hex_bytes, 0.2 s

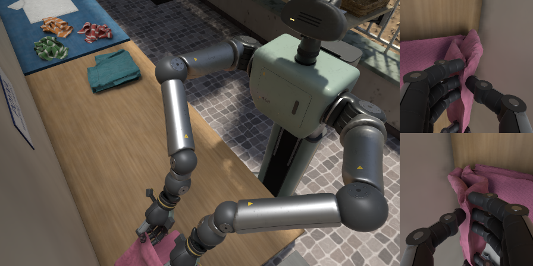R -177 895 308, -46 78 -42, 65 62 44, 4, tips 0 -9 144, 23 11 147, 0 12 146, -23 12 146. L -105 895 201, -56 78 -28, -65 -63 -43, 3, tips 0 8 143, 23 -12 147, 0 -13 145, -23 -12 147. Base. Camera 1898, -1 77 64, 100 1 0

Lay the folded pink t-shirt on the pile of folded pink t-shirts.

8028ED8168177FF7FDFFF8008008008008008008008008008008008007FD7178187EB7EA7FDFFF800800800800800800800800800800800800800800800
